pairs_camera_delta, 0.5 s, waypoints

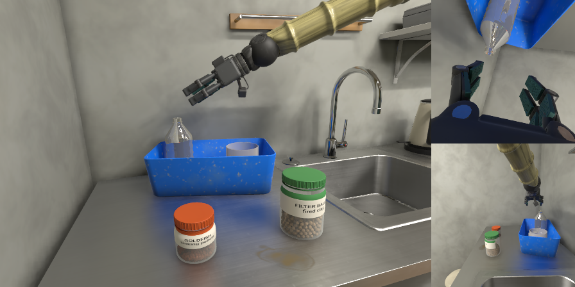R -64 -143 696, -84 49 22, -10 24 -96, 84. Camera 1230, -4 -97 -24

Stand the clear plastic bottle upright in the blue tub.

position x=+42 y=-2 z=-35 rotation rx=-0.2 ry=-0.3 rz=-0.5
